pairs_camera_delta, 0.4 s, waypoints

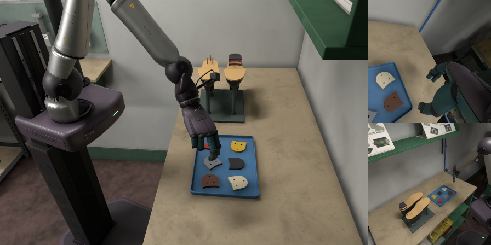R 63 74 834, 5 80 60, 47 51 -72, 57, tips 15 12 124, 24 83 125, 6 84 125, -10 40 66, -21 39 59. Base. Camera 1576, -6 -80 -60

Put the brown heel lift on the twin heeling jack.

position x=+23 y=+87 z=+113 rotation rx=+0.9 ry=+20.1 rz=+14.9 grip=+5 thumb thumb_x=+0 thumb_y=-3 thumb_z=+0 index index_x=+0 index_y=+1 index_z=+0 middle middle_x=+0 middle_y=+1 middle_z=+0 ring ring_x=+0 ring_y=+0 ring_z=+1 little little_x=+1 little_y=+0 little_z=+0
